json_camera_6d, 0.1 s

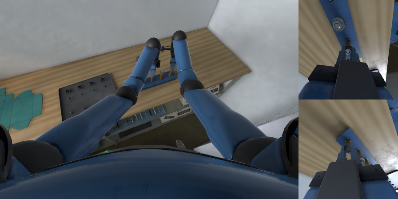R 162 -229 854, 0 48 88, -15 87 -47, 18. L 21 -179 829, 0 47 88, -15 87 -46, 18. Base. Camera 756, 0 -47 -88
{"right": {"position": [0.162, -0.229, 0.854], "rotation": [0.989, 0.128, -0.070, -0.146, 0.870, -0.471], "gripper": 0.018}, "left": {"position": [0.021, -0.179, 0.829], "rotation": [0.989, 0.130, -0.067, -0.146, 0.874, -0.463], "gripper": 0.018}, "base": [0.000, 0.000, 0.000]}

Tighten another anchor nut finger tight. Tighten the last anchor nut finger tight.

{"right": {"position": [0.162, -0.228, 0.854], "rotation": [0.800, 0.529, -0.283, -0.600, 0.707, -0.373], "gripper": 0.000}, "left": {"position": [0.021, -0.179, 0.829], "rotation": [0.800, 0.529, -0.284, -0.600, 0.705, -0.378], "gripper": 0.000}, "base": [0.000, 0.000, 0.000]}
